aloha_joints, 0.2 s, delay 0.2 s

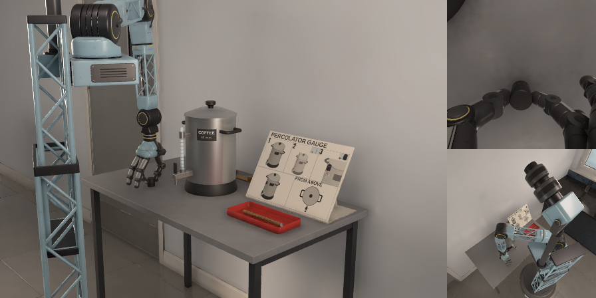R joints -64 78 -4 104 -64 -4 -77, 315 455 798, -1 -1 -100, -91 -41 1, 27, tips 0 -27 175, 30 95 176, 0 23 177, -30 95 176. Torso joints 838. Base. Camera -147 -1867 1519, 32 92 -24, 94 -33 0
[-1.118, 1.369, -0.062, 1.812, -1.109, -0.071, -1.346, 0.18, 0.000, -0.027, 0.175, 0.030, 0.095, 0.176, 0.000, 0.023, 0.177, -0.030, 0.095, 0.176, 0.838, 0.000, 0.000, 0.000]

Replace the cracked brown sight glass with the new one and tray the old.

[-1.081, 1.223, -0.037, 1.942, -1.069, -0.038, -1.292, 0.08, 0.000, -0.009, 0.169, 0.030, 0.095, 0.176, 0.000, -0.004, 0.166, -0.030, 0.095, 0.176, 0.839, 0.000, 0.000, 0.000]
